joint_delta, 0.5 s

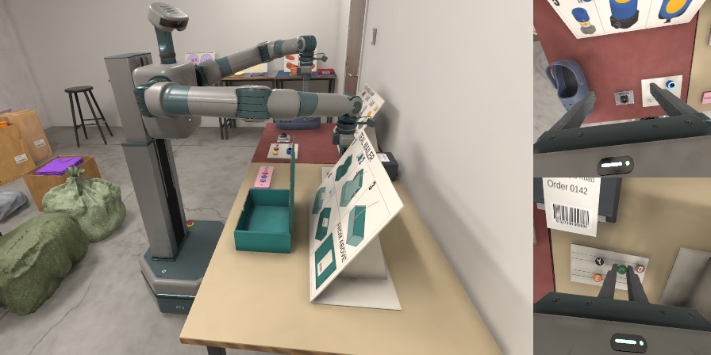R joints 95 27 -104 63 -81 81 35, 763 -244 864, 0 0 -100, 0 -100 0, 22. L joints 106 41 -92 95 -77 97 -125, 628 242 1030, 0 0 -100, 0 -100 0, 128. Torso joints 634. Base. Camera 599 -1239 1367, -11 88 -46, 99 10 -4

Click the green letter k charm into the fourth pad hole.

R551650496827472504263497 L502499501498502502499500 T497 B500500500
